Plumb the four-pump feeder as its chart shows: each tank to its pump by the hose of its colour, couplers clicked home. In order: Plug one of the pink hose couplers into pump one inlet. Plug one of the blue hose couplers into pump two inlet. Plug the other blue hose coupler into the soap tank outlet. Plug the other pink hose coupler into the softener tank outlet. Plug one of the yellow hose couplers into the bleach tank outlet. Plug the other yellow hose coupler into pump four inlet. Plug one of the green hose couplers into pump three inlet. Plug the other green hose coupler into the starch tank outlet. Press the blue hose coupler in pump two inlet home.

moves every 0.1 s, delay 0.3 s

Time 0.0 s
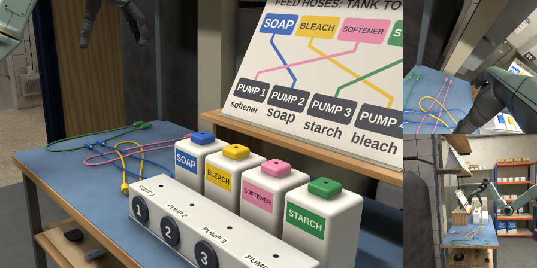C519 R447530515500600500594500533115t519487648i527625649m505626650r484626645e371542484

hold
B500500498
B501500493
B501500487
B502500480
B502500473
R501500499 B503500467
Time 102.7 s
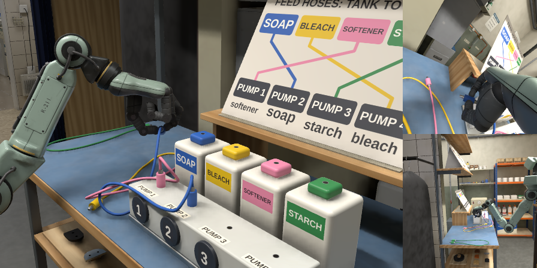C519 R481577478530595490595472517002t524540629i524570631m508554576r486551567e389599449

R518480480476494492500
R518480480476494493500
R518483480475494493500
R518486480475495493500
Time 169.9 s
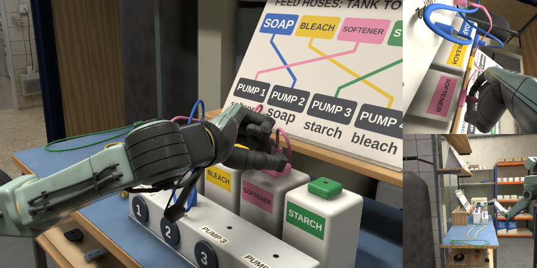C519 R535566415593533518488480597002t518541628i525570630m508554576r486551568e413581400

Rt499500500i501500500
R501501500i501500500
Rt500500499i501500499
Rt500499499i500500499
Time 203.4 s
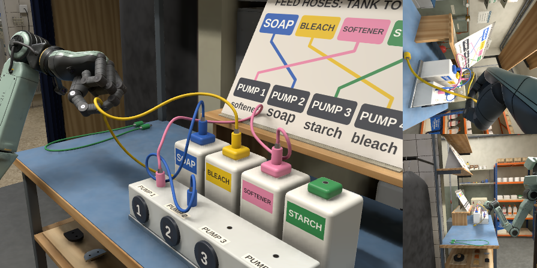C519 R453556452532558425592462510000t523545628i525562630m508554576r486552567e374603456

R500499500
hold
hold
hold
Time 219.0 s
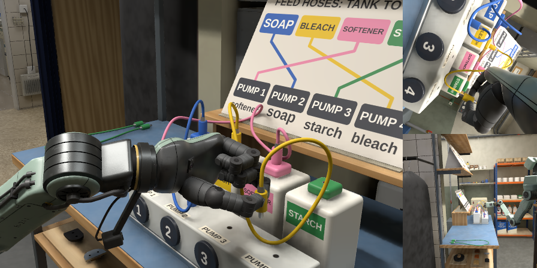C519 R524567380591520464537496593003t523539628i525569630m508554576r486551567e395596402

R500501500t502520490i503480488
Rt502516493i503484491m500500499r500501499
Rt501512496i501487494m500500498r500501498
Rt502510496i502489495r500501499
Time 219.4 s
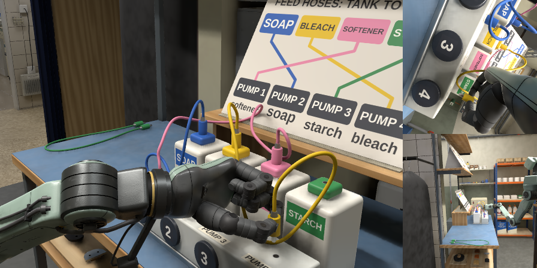C519 R529576378591519464537496593003t523539628i525569630m508554576r486551567e395596402

Rm499500500
R500502500i502488494m500500501r500500501
R502507500
R504511500500500501500
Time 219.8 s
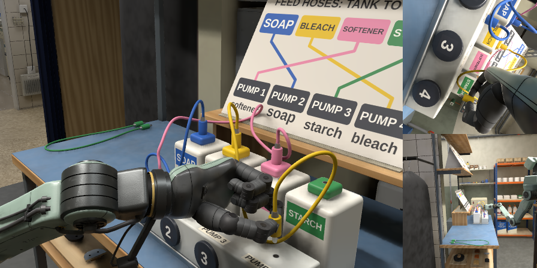C519 R529576378591520464537496593004t521538628i525569631m508554574r486552566e395596402

hold
hold
hold
hold
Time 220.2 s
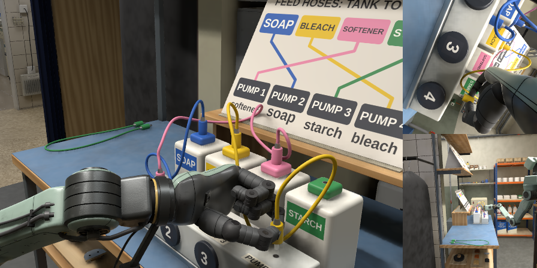C519 R530579378591521464537496593004t521538628i524568631m508554575r486552567e395596402

R501504501501500502500
R501507501503500504500
R500506501502500503500
R500505500
R500506500
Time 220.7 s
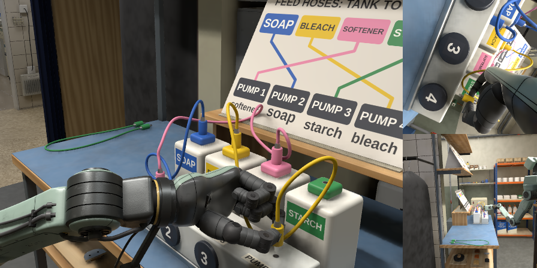C519 R530581378591523465537496593004t521538628i524568631m508554575r486552567e395596402

R500506500
R500507500501500500500
R500509500503500500500t502513495i502488494
R500511499504500499500t503515494i503486492
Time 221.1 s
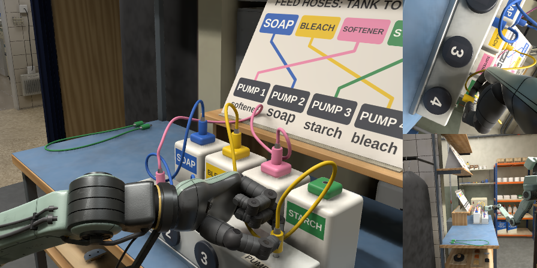C519 R530583378590525465537495593004t521538628i524569631m508554575r486552567e395596402

R500513498504500499500t504517493i504483491
R500513498504500499500t505519491i504482489
R501514499504500499500t505521490i504480488
R501515499504500500500t506522488i505478486
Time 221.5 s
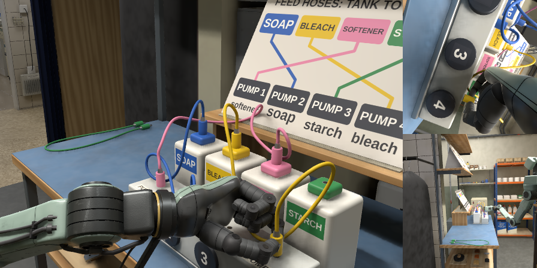C519 R530585378591524466537490592004t520539628i524569631m508554575r486552567e394596402

R501516498503500500500t506522489
R501514497502500500500
R500514498502500500500
R500514498
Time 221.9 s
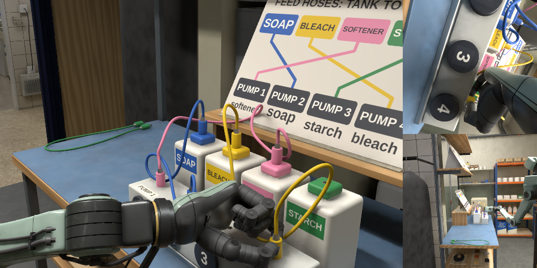C519 R530586378591525467537485592003t518540628i525569631m508554575r486552567e393597402

hold
hold
R500510498
R500506499
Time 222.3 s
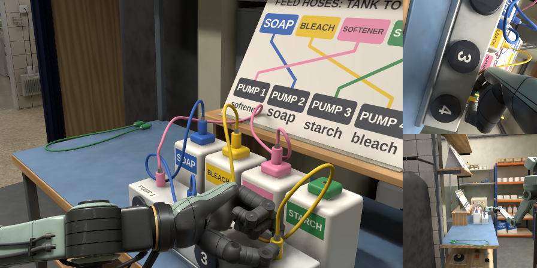C519 R530586378592524468537481591002t517541627i524569631m508554575r486552567e393597402

R500504499500500500500
R500502499m500500501r500499501
R500502499t506515493i503485491m500499504r500498503
R500502500t505503498i501499497m500499507r500498506
Rt504494501i499509499m500498510r500497510
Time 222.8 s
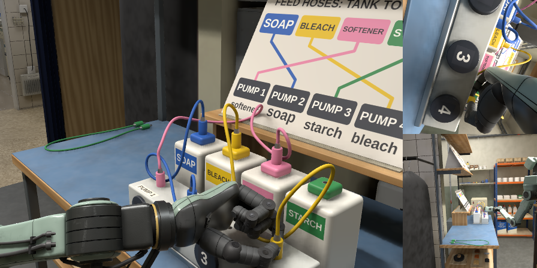C519 R530586378591525468537481591002t518540628i524569631m508554575r486552567e393597402

Rt504493502i499510500m500500507r500498510
Rt503492501i498510500m500500507
Rt501497500
Ri499504500
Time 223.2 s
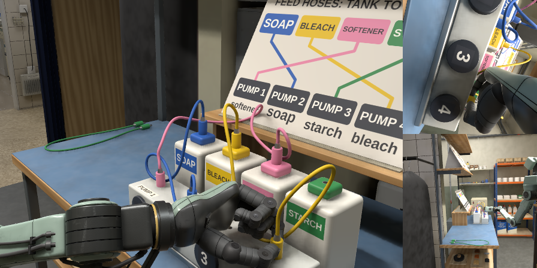C519 R530586378591525468537481591004t520539627i524572630m508553582r487549573e393597402

R499500501
R495500502i500500501
R489499504i500499500
R479496507i500497500
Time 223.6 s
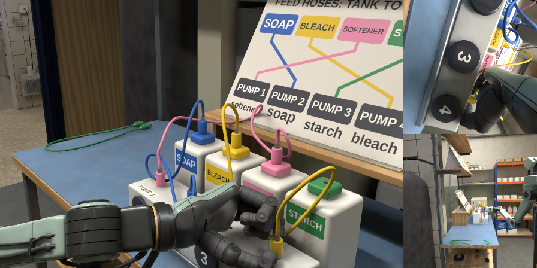C519 R530587378591525468537481591016t523533629i523582630m508553589r487548580e393597402

R472493509t499501500
R473493506t500503500i501495500
R475494501500499500500t500504499i501495498m500500499r500500499
R467492497500497500500t500499500i500499500m499500500r501500500
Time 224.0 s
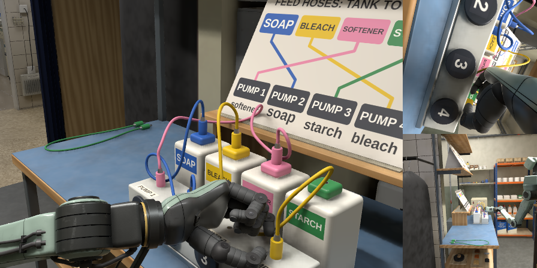C519 R527586379591525468537481591015t523533628i523582631m508553589r487548580e389600404

R456490496500494500500t500499500i500499500r501500500
R448489499499489501500t500506498i501493498m500500498r500500498
R446489504499484502500t500500501i500499500m500500501r499500500
R452492514498479503500t500501500i500499500m500500501
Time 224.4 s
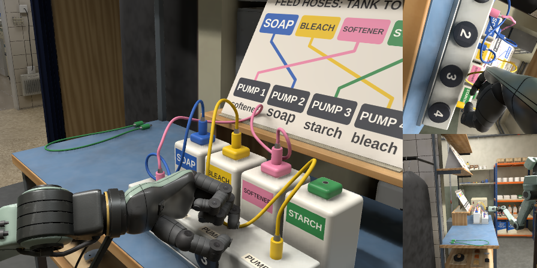C519 R514583382592525469536481591010t523536628i524577630m508553589r487548579e380604406

R460497525496475504500t500498501i499504501
R468500536494475504500i500502501
R474503545493476504500
R480504551493478505500
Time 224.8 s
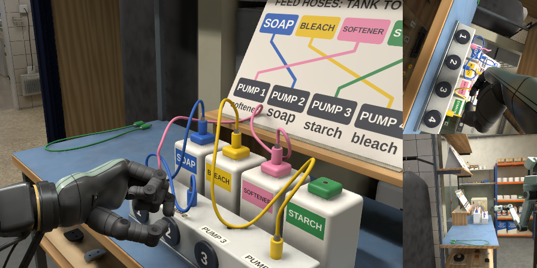C519 R489578385596526491514484598008t522536628i524575630m508553589r486548579e372607404

R486506553494480505500
R491507553494483504500
R496507552495486503500
R502506545497490502500
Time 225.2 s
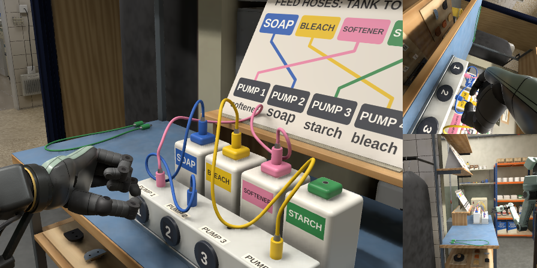C519 R477579405592533521480494598009t522536628i524577631m508553589r486548579e374606404

R506506536
R510505524500498501500
R510503513
R507501505
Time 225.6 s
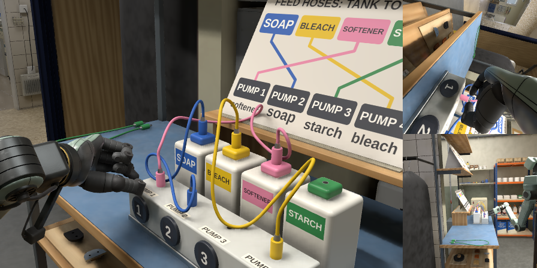C519 R475583428585539536461500592009t522536628i524577631m508553589r486548579e377606410

hold
hold
hold
R500500500
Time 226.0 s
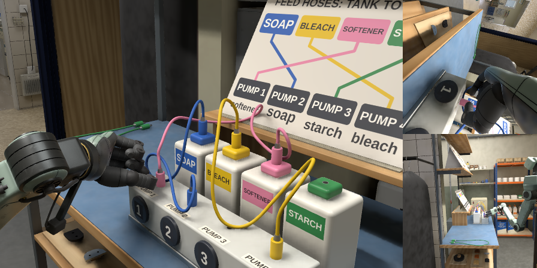C519 R478584435584540537460499592009t522536628i524577631m508553589r486548579e378606412

hold
R505502502499500499500
R511503504
R512503505
R510503505
R507501503
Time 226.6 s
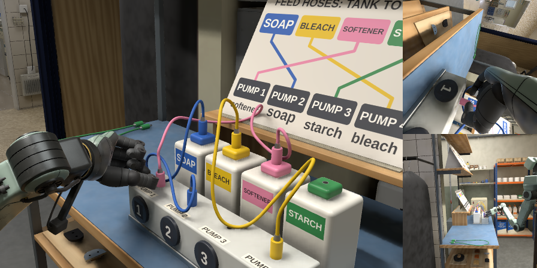C519 R479585435584539537460500592009t522536628i524577631m508553589r486548579e379606412

R504500501
hold
hold
Rt500501500i500498500
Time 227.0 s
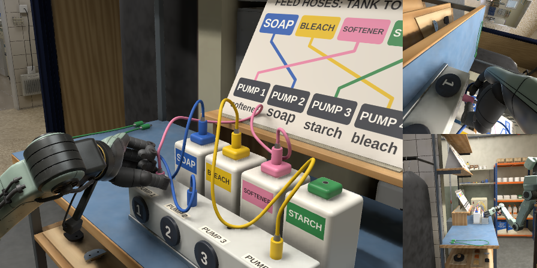C519 R484586437584539537460500591009t522536628i524577631m508553589r486548579e381605412

Rt500505500i500495500
hold
Rt500499500i501495500
R500500501i500499500
Rt501507497i502492496m500500498r500500499
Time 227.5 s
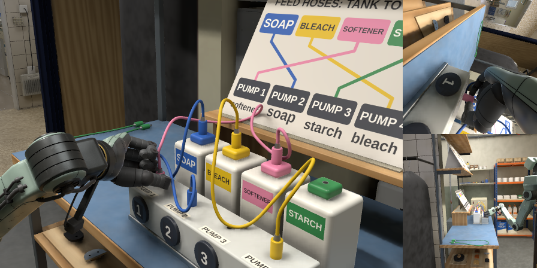C519 R484586437584539537460501592006t522538629i524574631m508553589r486548579e382605412

Rt502517492i503485491m500500496r500500496
Rt502522489i504480488
Rt502521489i503480488m500500496r500500496
R500500500m500500496r500500497
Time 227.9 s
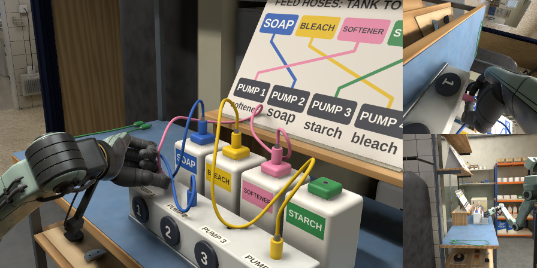C519 R484586438584539537460501592004t523538628i525571630m508553588r486548579e382605412

Rr500500497
R501501500501500500500m500500496r500501497
R501502500t503521489m500500496r500501497
R500504500502500501500
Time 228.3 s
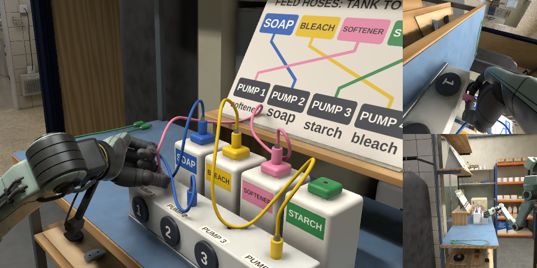C519 R484586438584539537460500592002t522540628i525570630m508553583r486549574e382605412

R501506500502500502500i503480488m501500497r500501497
R501508499502500502500
R501509499502500501500m500501498r500501498
R501509500502500501500
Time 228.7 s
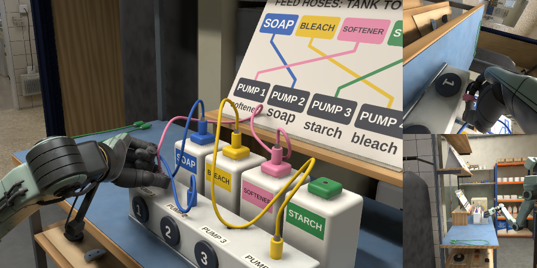C519 R484586438584539538460498592002t521541627i525570630m508553579r486550571e381605412

R501509500m500501499r500501499
R502510500501500501500
R502511500501500501500
hold
